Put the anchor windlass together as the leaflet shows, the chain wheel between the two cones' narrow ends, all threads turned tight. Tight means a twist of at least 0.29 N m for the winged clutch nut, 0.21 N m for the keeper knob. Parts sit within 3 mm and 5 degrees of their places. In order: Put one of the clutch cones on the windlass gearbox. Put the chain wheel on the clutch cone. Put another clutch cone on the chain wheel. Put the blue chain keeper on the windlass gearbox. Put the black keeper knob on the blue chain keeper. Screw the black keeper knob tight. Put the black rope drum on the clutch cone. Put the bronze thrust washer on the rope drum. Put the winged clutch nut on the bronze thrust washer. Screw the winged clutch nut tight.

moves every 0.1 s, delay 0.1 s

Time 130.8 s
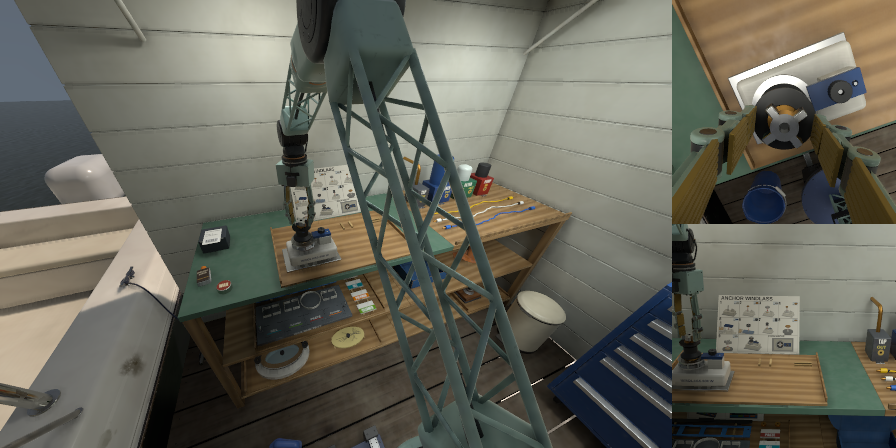C533 R464625446500600500599500484067e505482352

R500500500500500500464
hold
hold
hold
hold
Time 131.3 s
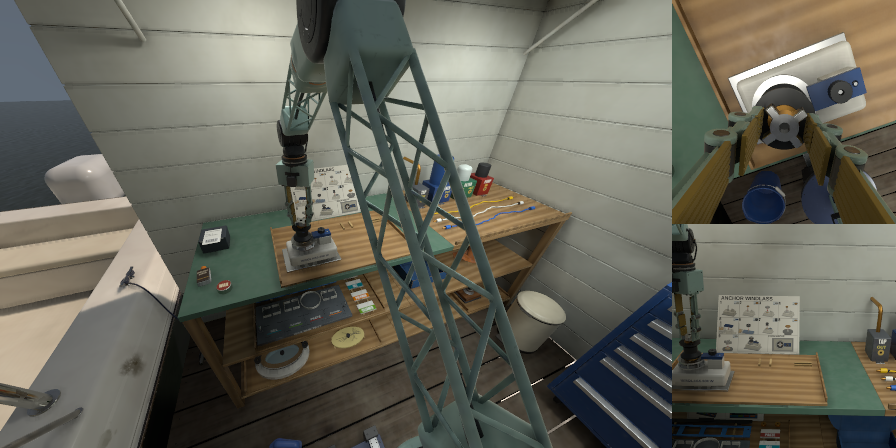C533 R465625446500600500599500484046e505482352

hold
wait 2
R500500500501517500500
R500500500501534500500
R500500500500540500500
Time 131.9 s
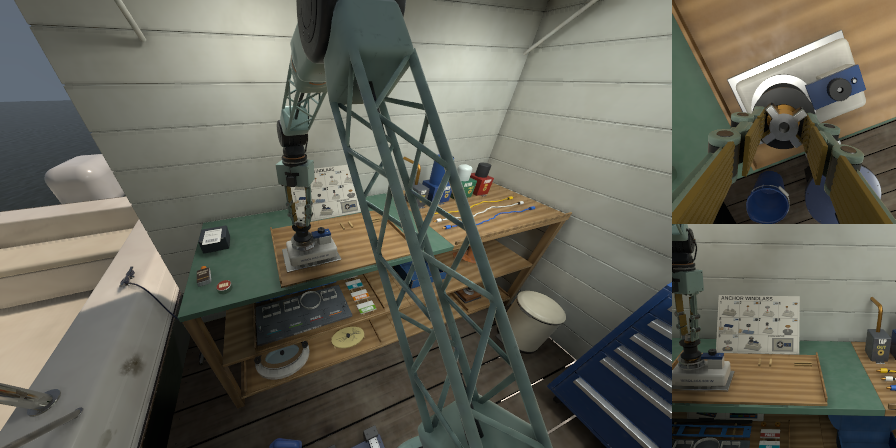C533 R465625446500600500596500474045e505482352

R500500500500540500500
R500500500501540500500
R500500500500540500500
R500500500500540500500
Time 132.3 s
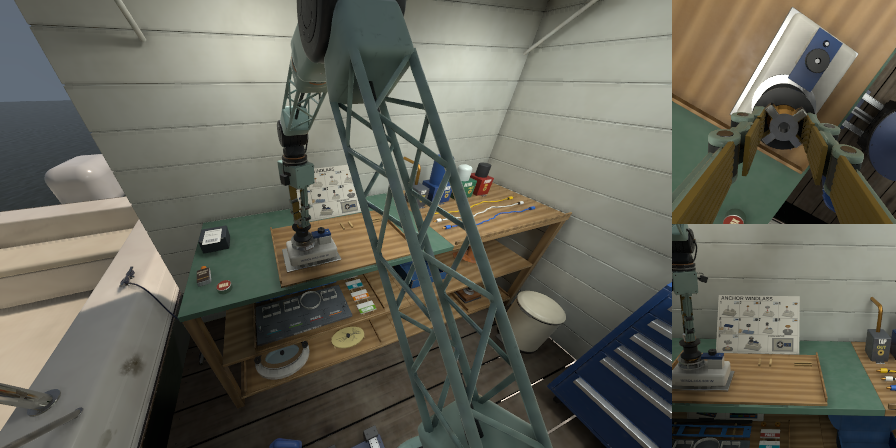C533 R465625446500600500563500423045e505482351

R500500500501540500500
R500500500500540500500
R500500500500540500500
R500500500500540500500
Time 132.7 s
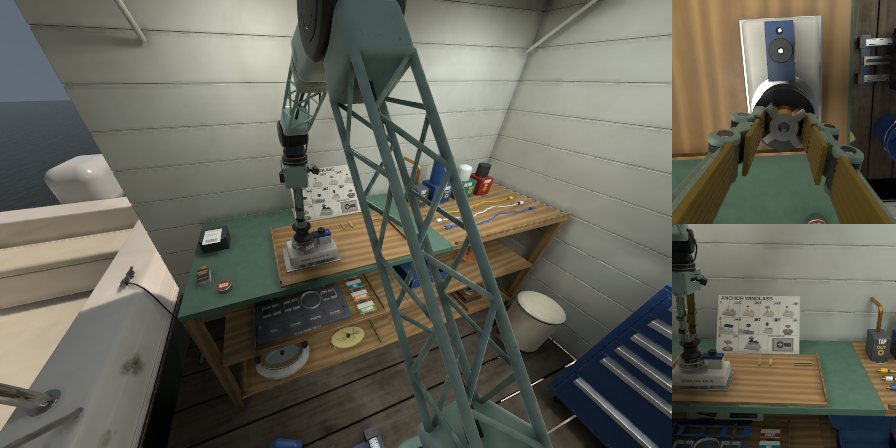C533 R465625446500600500507500400045e505482352

R500500500500540500500
R500500500500540500500
R500500500500540500500
R500500500500540500500
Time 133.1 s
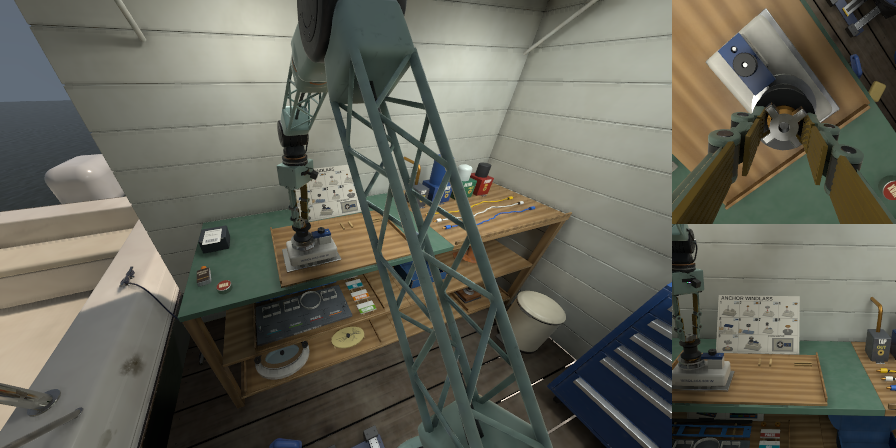C533 R465625446500600500448500415045e505482351

R500500500500540500500
R500500500500540500500
R500500500500540500500
R500500500500540500500
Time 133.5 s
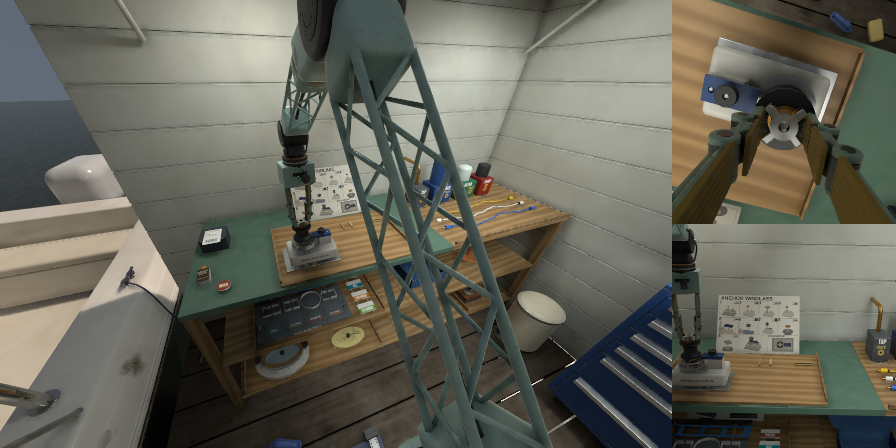C533 R465625446500600500408500461045e505482351

R500500500500540500500
R500500500500540500500
R500500500500540500500
R500500500500540500500
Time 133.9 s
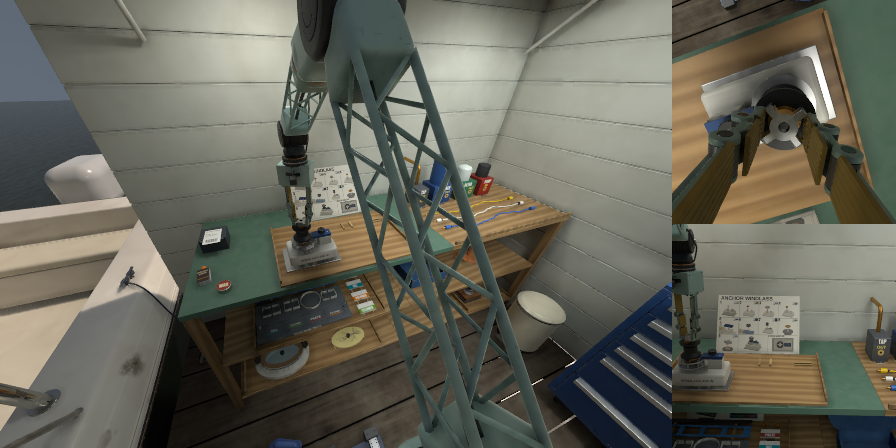C533 R465625446500600500402500521045e505482351

R500500500500540500500
R500500500500540500500
R500500500500540500500
R500500500500540500500
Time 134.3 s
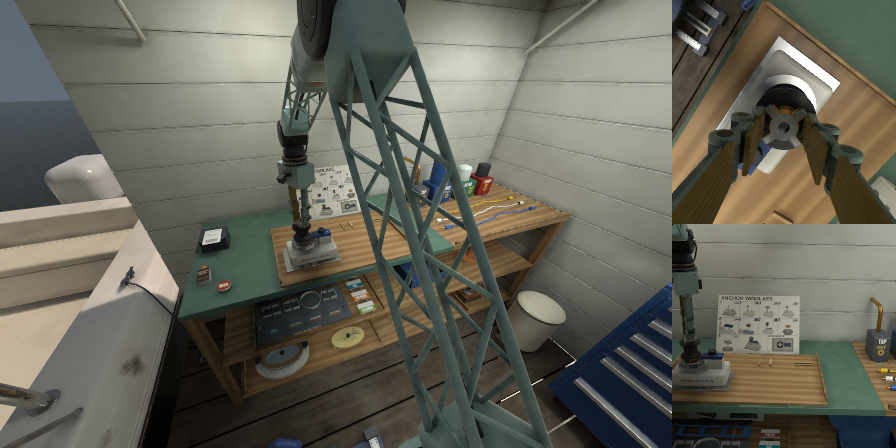C533 R465625446500600500433500574045e505482351

R500500500500540500500
R500500500500540500500
R500500500500540500500
R500500500500540500500
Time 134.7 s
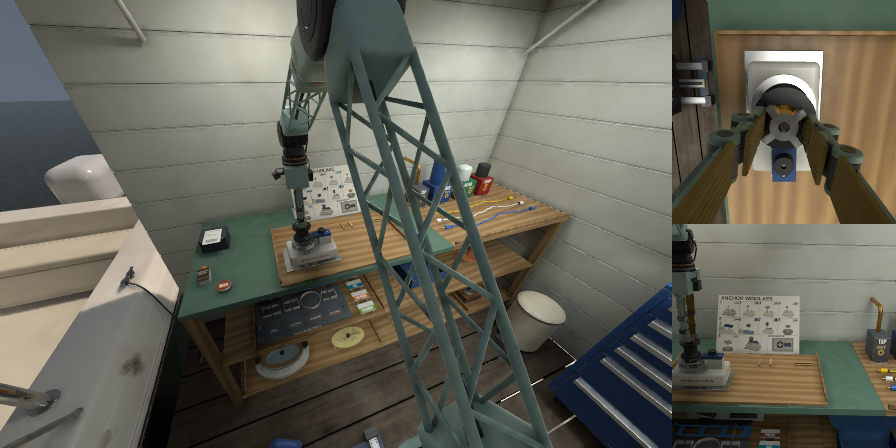C533 R465625446500600500488500599045e505482351

R500500500500540500500
R500500500500540500500
R500500500500540500500
R500500500500539500500
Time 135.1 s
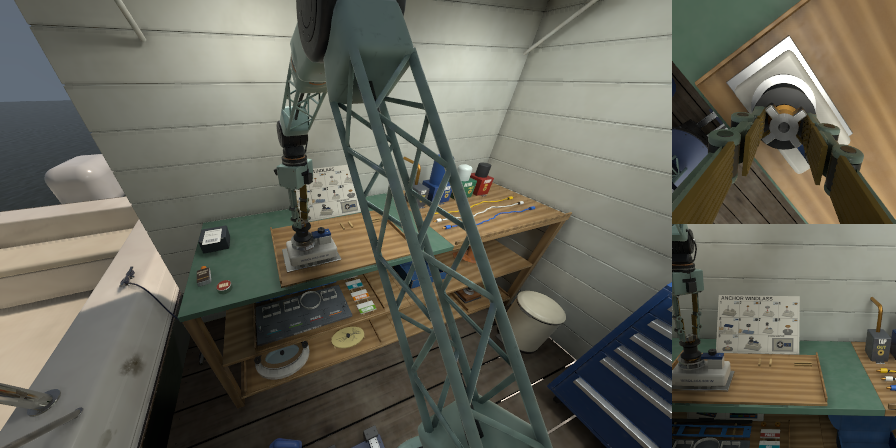C533 R465625446500600500547500588045e505482351

R500500500500529500500
R500500500500517500522
R500500500500507500500
R500500500500502500500
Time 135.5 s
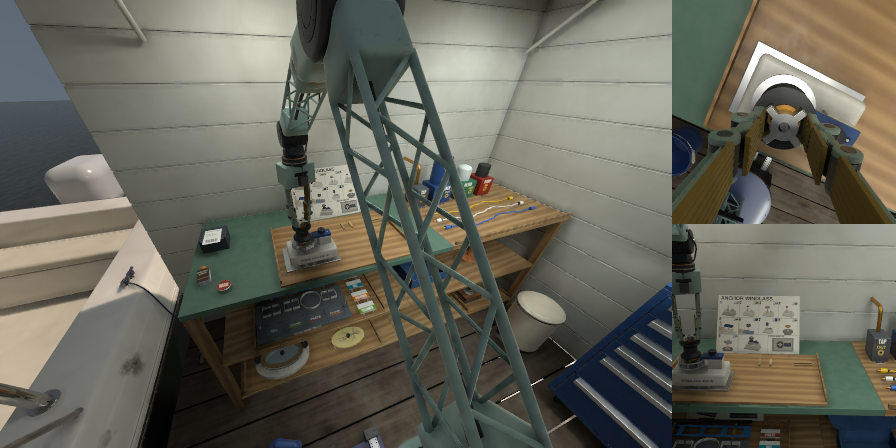C533 R465625446500600500581500559045e505482351

hold
hold
hold
R500500500500498500500
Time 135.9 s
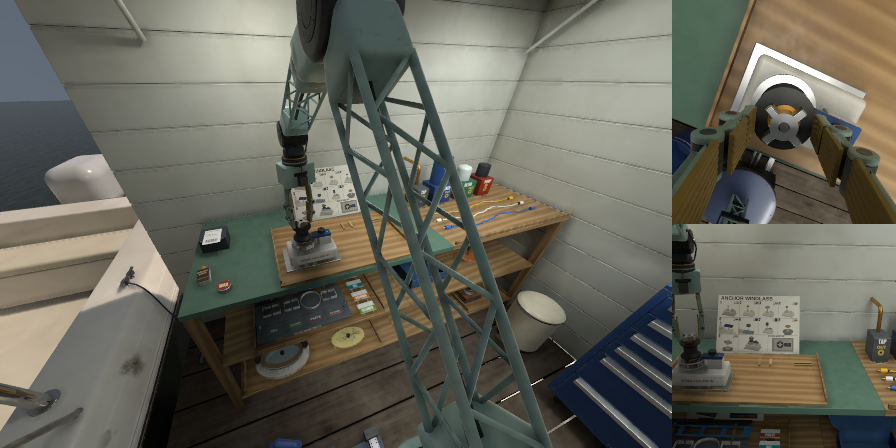C533 R465625446500600500582500558067e505482351

R500500500500485500500
R500500500500469500500
R500500500500461500500
R500500500500460500500
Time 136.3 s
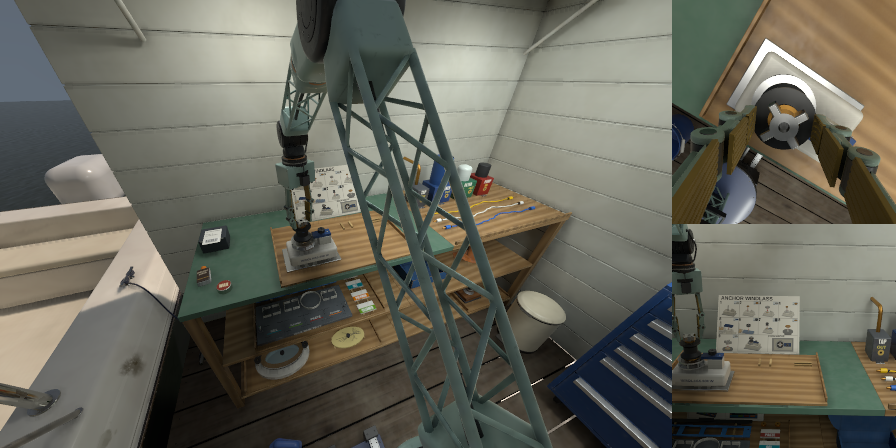C533 R465625446500600500566500575067e505482351

R500500500500460500500
R500500500500460500500
R500500500499460500500
R500500500499460500500
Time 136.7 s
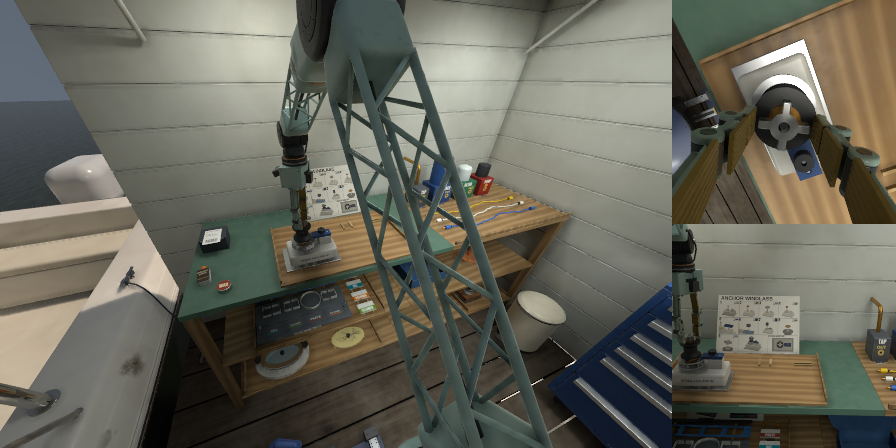C533 R465625446500600500510500600067e505482351

R500500501500460500500
R500500500500460500500
R500500500500460500500
R500501500500460500500
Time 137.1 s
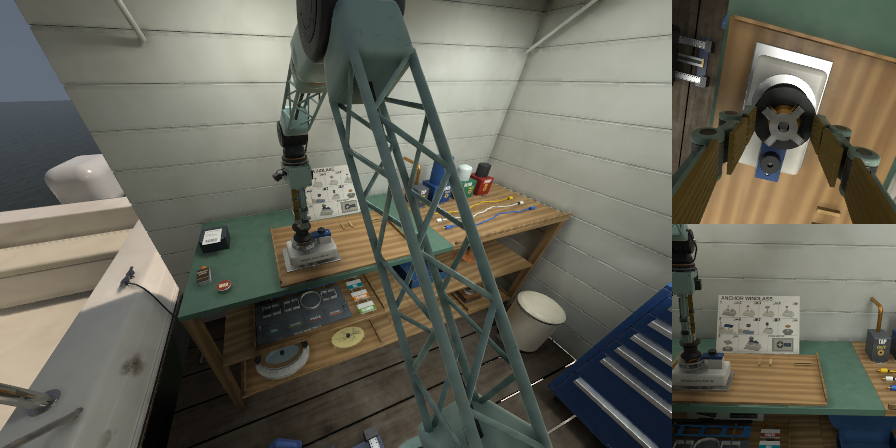C533 R465625446500600500450500587067e505482352

R500500500500461500500
R500500500500460500500
R500500500500460500500
R500500500500460500500
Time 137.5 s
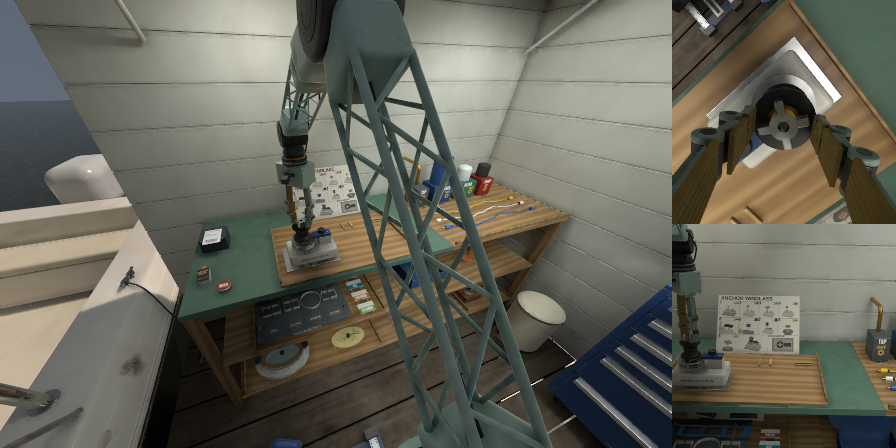C533 R465625446500600500409500542067e505482352

R500500500500460500500
R500500500500460500500
R500500500500461500500
R500500500500461500500
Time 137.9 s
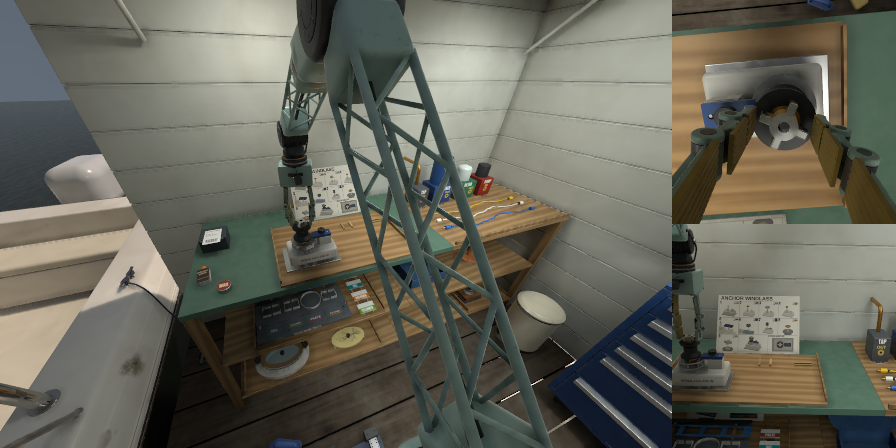C533 R465625446500600500402500481067e505482352

R500500500500460500500
R500500500500460500500
R500500500500460500500
R500500500500460500500
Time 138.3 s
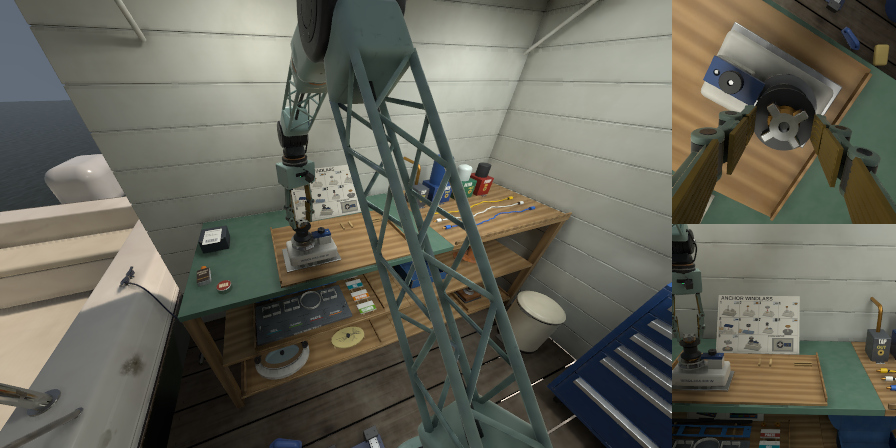C533 R465625446500600500430500428067e505482352

R500500500500460500500
R500500500500460500500
R500500500500460500500
R500500500500460500500
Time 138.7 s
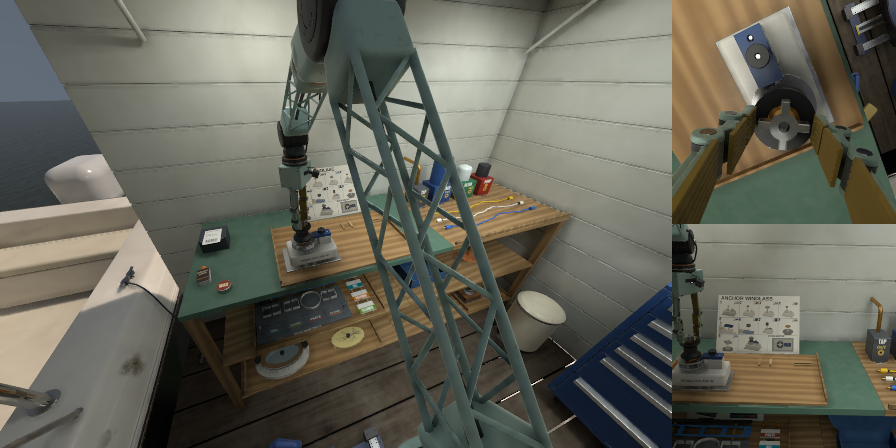C533 R465625446500600500485500401067e505482352

R500500500500461500500
R500500500500461500500
R500500500500460500500
R500500500500460500500
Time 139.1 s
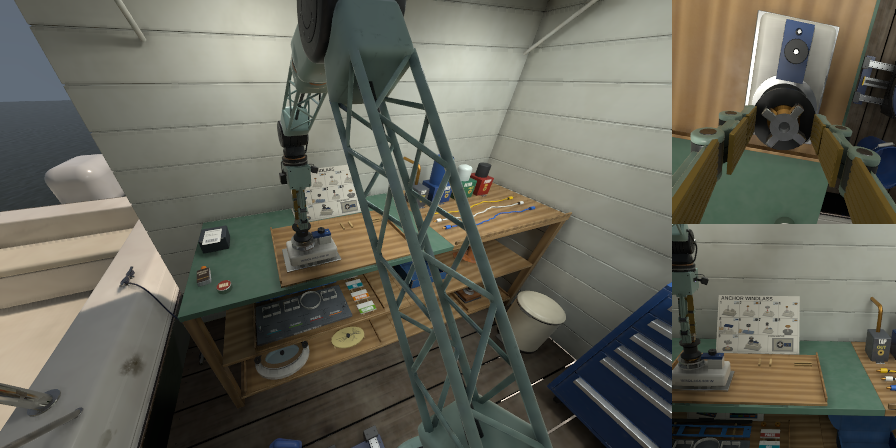C533 R465625446500600500545500411067e505482352

R500500500500460500500
R500500500500460500500
R500500500500461500500
R500500500500470500500
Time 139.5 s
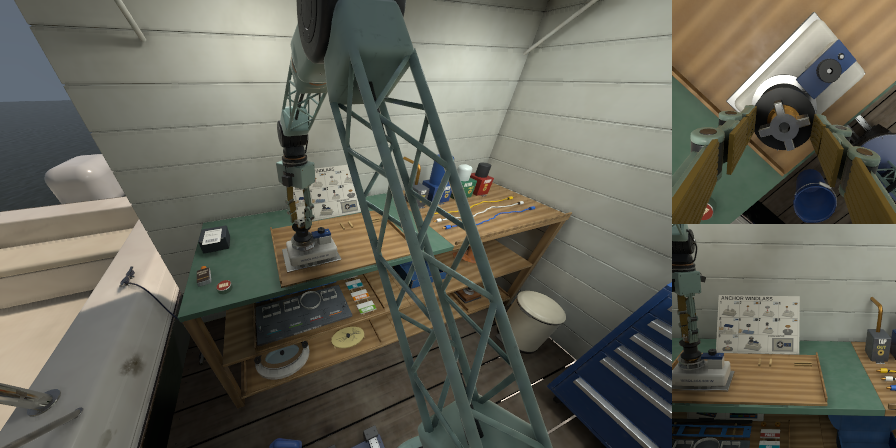C533 R464625446500600500588500453067e505482352

R500500500500482500500
R500500500500492500500
hold
hold
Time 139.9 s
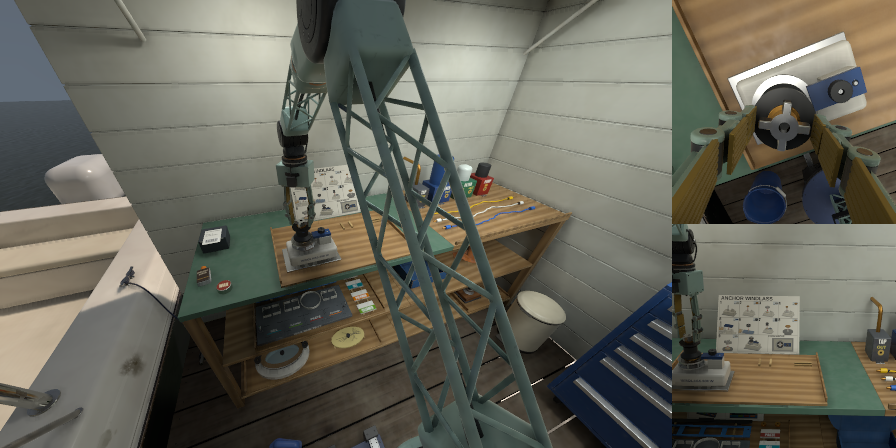C533 R464625446500600500599500483067e505482352

R500500500500500500477
hold
hold
hold
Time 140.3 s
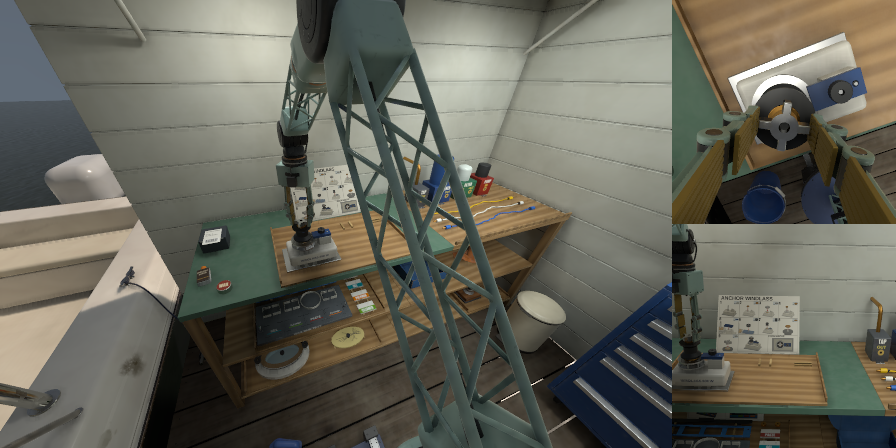C533 R465625446500600500599500484058e505482352

hold
hold
R500500500500517500500
R500500500500535500500
R500500500500540500500
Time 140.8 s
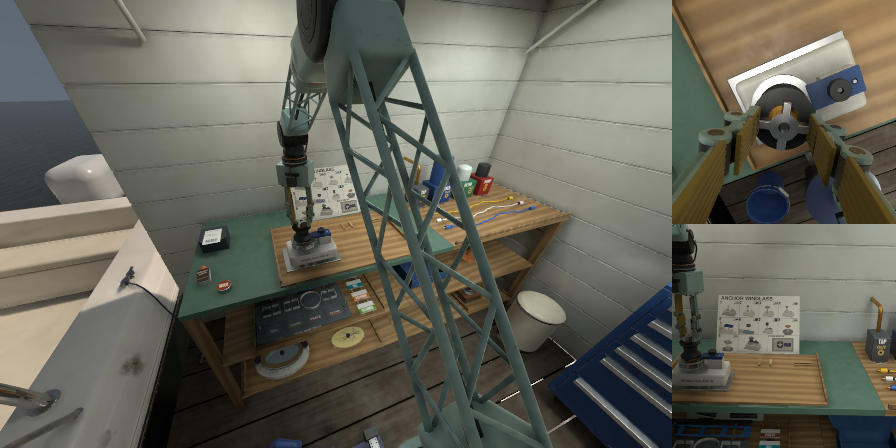C533 R465625446500600500596500474057e505482352

R500500500500540500500
R499500500500540500500
R499500500500540500500
R499500500500540500500
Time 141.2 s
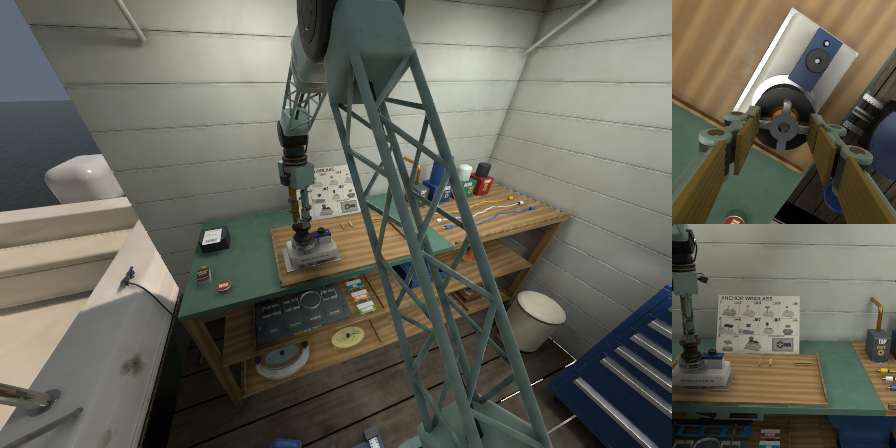C533 R465625446500600500563500422057e505482352

R500500500500540500500
R500500500500540500500
R499500500500540500500
R499500500500540500500
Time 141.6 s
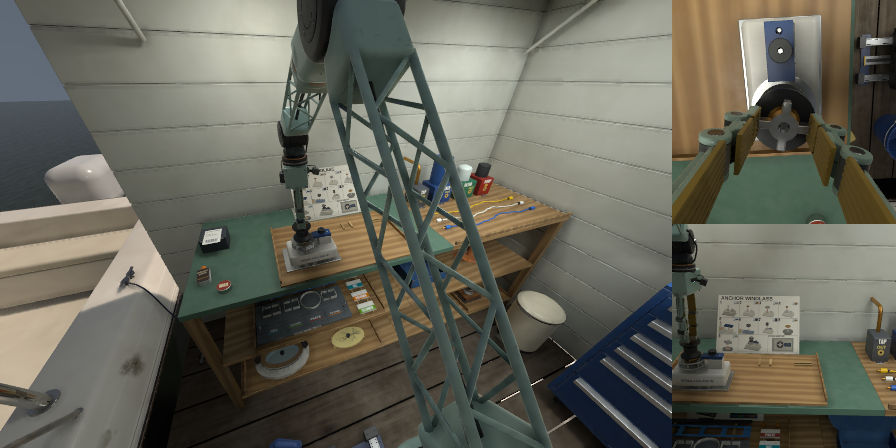C533 R465625446500600500507500400057e505482352

R499500500500540500500
R500500500500540500500
R500500500500540500500
R499500500500539500500
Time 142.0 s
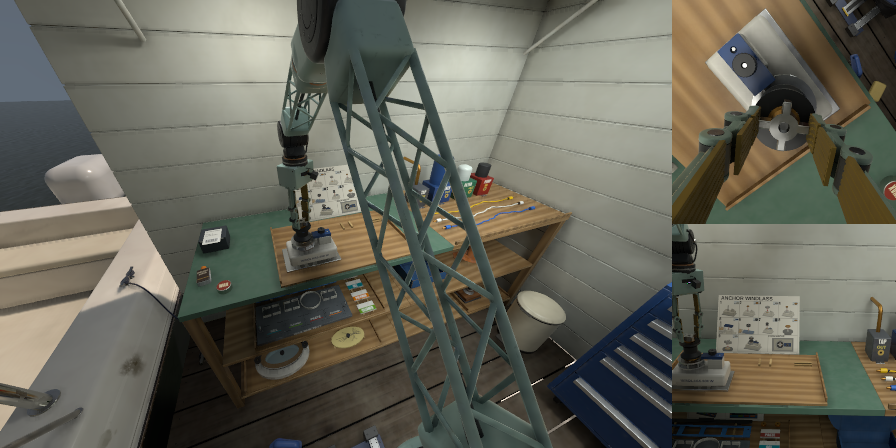C533 R465625446500600500447500415057e505482352

R499500500500540500500
R499500500500540500500
R500500501500540500500
R500500501500540500500
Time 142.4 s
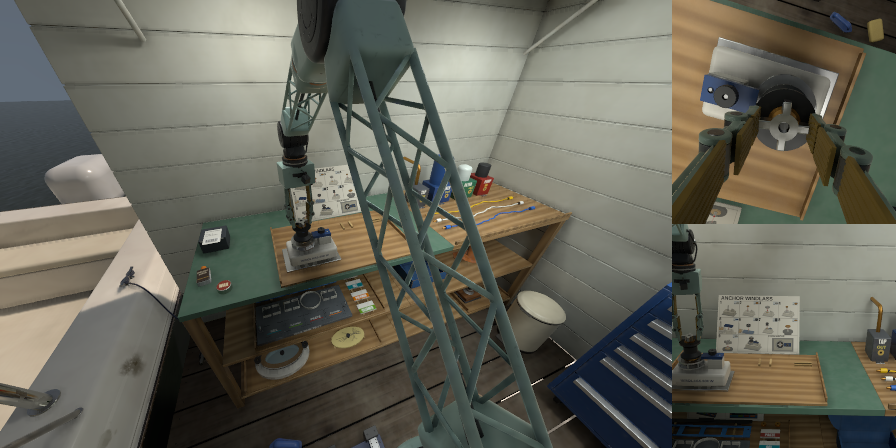C533 R465625446500600500408500461057e505482352

R500500500500540500500
R499500500500540500500
R499500500500540500500
R500500501500540500500
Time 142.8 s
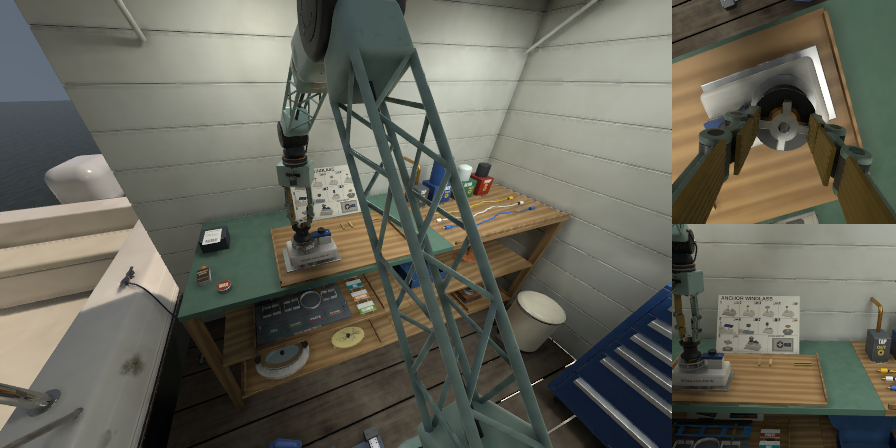C533 R465625446500600500402500521057e505482352

R500500501500540500500
R500500501500540500500
R500500500500540500500
R500500500500540500500
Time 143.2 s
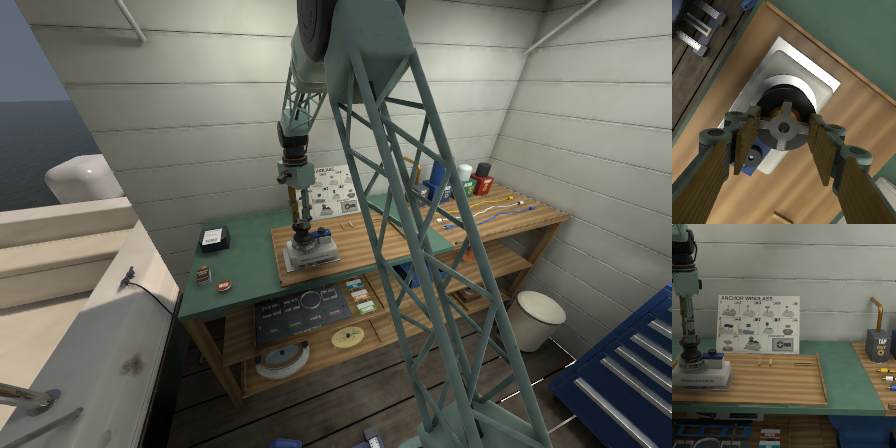C533 R465625446500600500432500574057e505482352

R500500500500540500500
R500500500500540500500
R500500500500540500500
R500500500500540500500
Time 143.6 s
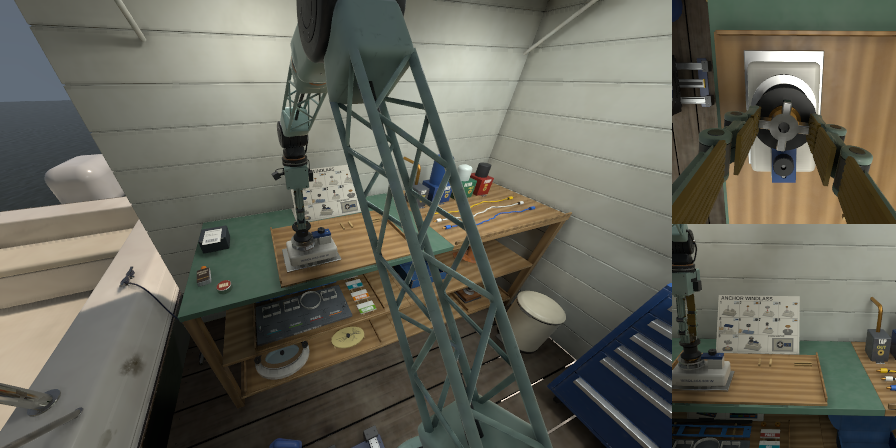C533 R465625446500600500487500599057e505482352

R500500500500540500500
R500500500500540500500
R500500500500540500500
R500500500500539500500
